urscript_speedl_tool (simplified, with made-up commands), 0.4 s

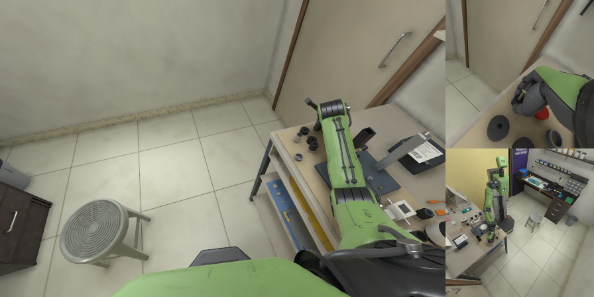R 414 575 523, -4 98 18, 84 -7 54, 18, tips 15 31 124, 24 64 125, 6 63 125, -10 40 60. Base. Camera 603, 0 82 58, 100 0 0

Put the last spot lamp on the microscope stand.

speedl(in_tool([0.062, -0.038, -0.044, 0.08, 0.01, -0.04]), a=5)
rq_move(248)
set_thumb([0.000, 0.000, 0.000])
set_index([0.000, 0.000, 0.000])
set_middle([0.000, 0.000, 0.000])
set_ring([0.000, 0.002, -0.003])
set_base([0.000, 0.000, 0.000])
